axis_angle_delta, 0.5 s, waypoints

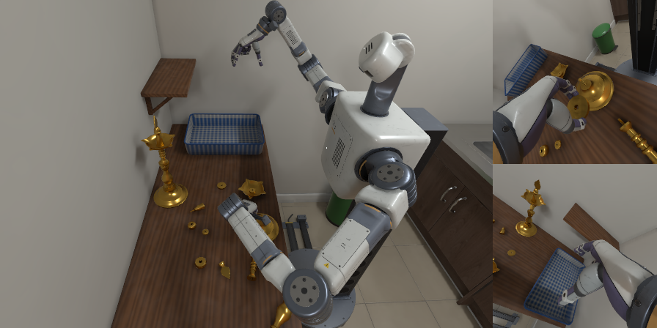R 393 -486 1321, 0 0 -100, 100 0 0, 96, tips 15 -12 123, 24 105 124, 6 106 125, -10 40 66, -21 39 60. L 409 65 915, 0 0 -100, 44 90 0, 50, tips 15 -15 124, 23 -80 125, 7 -80 125, -10 -43 56, -22 -42 50. Base. Camera 482 669 1721, -7 -76 -64, -100 6 4

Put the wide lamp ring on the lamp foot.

right position: 0.0 0.0 0.0; thumb: 0.0 0.0 0.0; index: 0.0 0.0 0.0; middle: 0.0 0.0 0.0; ring: 0.0 0.0 0.0; little: 0.0 0.0 0.0
left position: -6.2 -6.4 0.3; rotation: -0.01 0.00 -1.00 19.2; gripper: 3.6; thumb: 0.1 -1.5 -0.2; index: -0.1 0.8 -0.1; middle: 0.0 0.7 -0.1; ring: 0.0 0.0 0.0; little: 0.0 0.0 0.0
base: 0.0 0.1 0.0
